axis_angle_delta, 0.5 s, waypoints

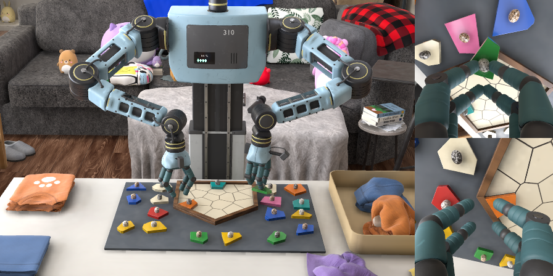R 357 -116 875, 6 3 -100, -41 91 0, 24, tips 19 -20 131, 19 20 131, -19 20 131, -19 -20 131. L 320 130 888, -2 -6 -100, 93 -38 0, 10, tips 19 13 131, 19 -13 131, -19 -6 128, -19 6 128. Base. Camera 2037 26 1755, -92 -3 -39, -3 100 0

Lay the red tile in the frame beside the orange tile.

right position: 4.2 -4.4 0.0; rotation: -0.07 -0.04 1.00 6.0; gripper: 2.4; thumb: 0.0 0.0 0.0; index: 0.0 0.0 0.0; middle: 0.0 0.0 0.0; ring: 0.0 0.0 0.0
left position: -7.7 -4.7 -0.1; rotation: 0.00 0.00 1.00 46.7; gripper: 0.0; thumb: 0.0 -1.1 -0.4; index: 0.0 1.7 -0.7; middle: 0.0 0.9 -0.4; ring: 0.0 -0.9 -0.4
base: 0.0 0.0 0.0
